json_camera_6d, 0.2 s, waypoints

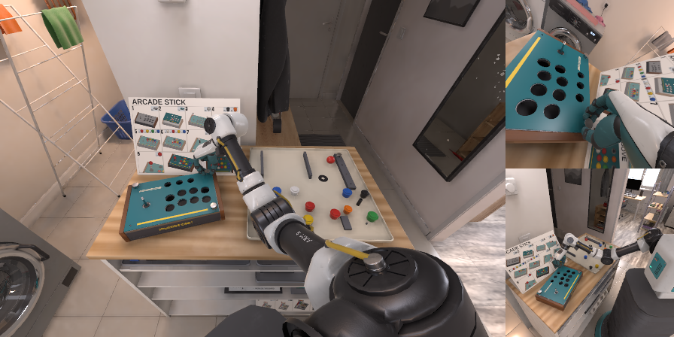R -166 10 763, -1 73 68, -99 -10 9, 13, tips 15 34 124, 24 62 125, 6 63 125, -10 40 63, -21 39 57. Base. Head -38 42. Camera 610, 2 -73 -69
{"arm": {"position": [-0.166, 0.010, 0.763], "rotation": [-0.130, 0.675, -0.727, -0.991, -0.096, 0.088], "gripper": 0.013, "thumb": [0.015, 0.034, 0.124], "index": [0.024, 0.062, 0.125], "middle": [0.006, 0.063, 0.125], "ring": [-0.010, 0.040, 0.063], "little": [-0.021, 0.039, 0.057]}, "base": [0.000, 0.000, 0.000], "head": [-0.662, 0.733]}

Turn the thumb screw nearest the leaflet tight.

{"arm": {"position": [-0.167, 0.010, 0.763], "rotation": [-0.587, 0.549, -0.594, -0.809, -0.410, 0.420], "gripper": 0.000, "thumb": [0.017, 0.045, 0.121], "index": [0.023, 0.055, 0.123], "middle": [0.006, 0.055, 0.122], "ring": [-0.010, 0.040, 0.060], "little": [-0.020, 0.039, 0.055]}, "base": [0.000, 0.000, 0.000], "head": [-0.661, 0.733]}
